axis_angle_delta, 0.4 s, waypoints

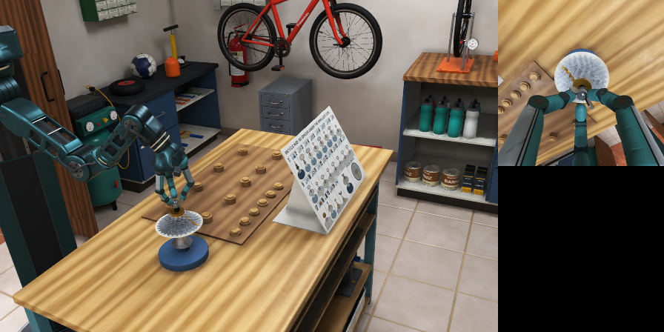R 538 334 206, -1 0 -100, -65 -76 0, 18, tips 0 -19 153, 18 10 154, -12 7 150. Base. Camera 1623 -67 849, -77 46 -45, 54 84 -7

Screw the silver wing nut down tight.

position: 0.3 -0.4 1.6; rotation: 0.00 -0.04 1.00 2.9; gripper: 3.8; thumb: 0.0 -1.2 -0.2; index: 0.6 0.4 -0.1; middle: -1.1 0.6 0.2
base: 0.0 0.0 0.0
